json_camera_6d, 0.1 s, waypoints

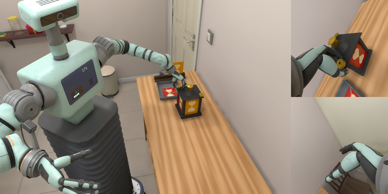R -123 165 484, 91 -6 40, 36 57 -74, 81, tips 13 -10 103, 18 89 104, 3 90 105. L 214 -66 1376, 5 77 63, -96 -14 26, 34, tips 12 -16 104, 20 -62 105, 5 -62 105. Base. Camera 1008, -6 -77 -63
{"right": {"position": [-0.123, 0.165, 0.484], "rotation": [0.186, -0.820, -0.541, 0.360, 0.569, -0.739], "gripper": 0.081, "thumb": [0.013, -0.010, 0.103], "index": [0.018, 0.089, 0.104], "middle": [0.003, 0.090, 0.105]}, "left": {"position": [0.214, -0.066, 1.376], "rotation": [-0.289, 0.619, -0.731, -0.956, -0.145, 0.256], "gripper": 0.034, "thumb": [0.012, -0.016, 0.104], "index": [0.020, -0.062, 0.105], "middle": [0.005, -0.062, 0.105]}, "base": [0.000, 0.000, 0.000]}

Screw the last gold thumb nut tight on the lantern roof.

{"right": {"position": [-0.123, 0.165, 0.484], "rotation": [0.186, -0.819, -0.542, 0.360, 0.570, -0.738], "gripper": 0.081, "thumb": [0.013, -0.010, 0.103], "index": [0.018, 0.089, 0.104], "middle": [0.003, 0.090, 0.105]}, "left": {"position": [0.214, -0.066, 1.377], "rotation": [0.073, 0.630, -0.773, -0.996, 0.092, -0.019], "gripper": 0.033, "thumb": [0.012, -0.016, 0.104], "index": [0.020, -0.062, 0.105], "middle": [0.005, -0.062, 0.105]}, "base": [0.000, 0.000, 0.000]}
